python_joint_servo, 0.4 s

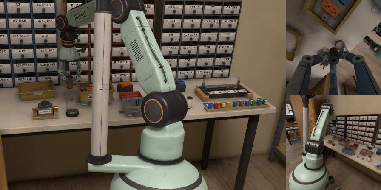R joints -48 27 80 -9 66 -152, 371 404 168, -1 1 -100, -92 -38 0, 21, tips 0 -18 146, 16 9 146, -16 9 146. Torso joints 155. Base. Camera -1046 99 740, 91 -2 -41, 0 -100 6
arm.servo_j([-0.831, 0.466, 1.393, -0.149, 1.153, -2.655])
arm.gripper.move(0.021)
arm.move_thumb(0.000, -0.018, 0.146)
arm.move_index(0.016, 0.009, 0.146)
arm.move_middle(-0.016, 0.009, 0.146)
torso.move(0.155)
base.move(0.000, 0.000, 0.000)

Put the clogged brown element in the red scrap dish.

arm.servo_j([-0.654, 0.395, 1.474, -0.127, 1.125, -2.711])
arm.gripper.move(0.006)
arm.move_thumb(0.000, -0.005, 0.140)
arm.move_index(0.000, 0.000, 0.137)
arm.move_middle(-0.001, 0.000, 0.137)
